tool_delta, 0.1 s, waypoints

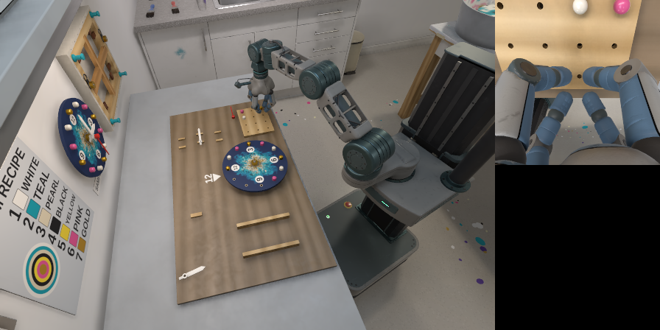R 17 766 954, 1 100 0, 54 0 84, 25, tips 0 -22 157, 22 0 157, 0 22 157, -22 0 157. Base. Camera 839, -5 77 63, 100 6 0

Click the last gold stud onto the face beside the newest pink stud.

R525532513499501501499t500502500i500500500m500500500r500500500 B500500499
